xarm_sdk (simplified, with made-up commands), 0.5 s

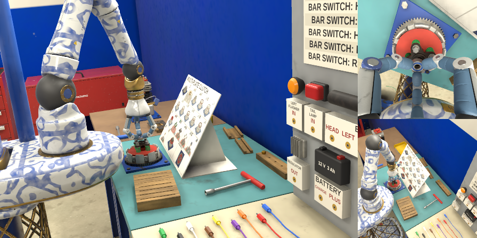R 315 190 894, -1 0 -100, -4 -100 0, 18, tips 0 -17 132, 14 8 132, -16 8 132. Base. Camera 104 -1188 1355, 24 93 -28, 96 -28 -9
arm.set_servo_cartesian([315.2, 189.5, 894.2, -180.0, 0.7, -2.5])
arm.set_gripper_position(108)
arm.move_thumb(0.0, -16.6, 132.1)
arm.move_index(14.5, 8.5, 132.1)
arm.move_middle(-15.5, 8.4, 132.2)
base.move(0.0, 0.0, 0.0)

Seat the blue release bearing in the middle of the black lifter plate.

arm.set_servo_cartesian([317.8, 186.1, 885.5, -179.8, 0.1, -2.5])
arm.set_gripper_position(14)
arm.move_thumb(0.0, -7.6, 126.7)
arm.move_index(3.3, 0.5, 124.0)
arm.move_middle(-3.0, 2.3, 123.2)
base.move(0.1, 0.1, 0.0)
